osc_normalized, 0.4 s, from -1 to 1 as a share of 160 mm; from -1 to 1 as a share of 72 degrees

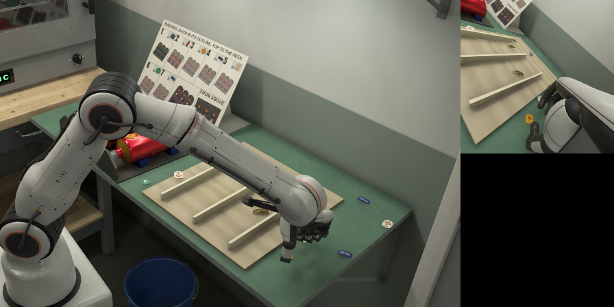R 594 -257 32, 1 1 -100, 85 53 1, 22, tips 24 36 154, 24 97 157, 9 62 105, -14 57 94, -31 56 84. Base. Camera -172 -921 949, 53 65 -55, 80 -60 7

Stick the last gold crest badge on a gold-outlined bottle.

[-0.003, 0.013, 0.001, 0.000, 0.000, 0.000, 0.69, 0.000, 0.000, 0.000, 0.000, 0.000, 0.000, 0.000, 0.000, 0.000, 0.000, 0.000, 0.000, 0.000, 0.000, 0.000, 0.000, 0.000, 0.000]
